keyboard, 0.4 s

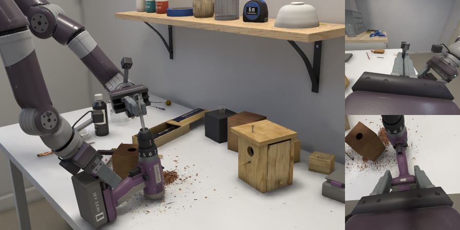R -175 453 934, 49 78 38, 62 0 -78, 62. L -92 312 1001, 33 2 -94, -94 11 -33, 6. Camera 559, -1 31 95, 100 4 0

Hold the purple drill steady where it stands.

R> x10 L> a1 w3 x6
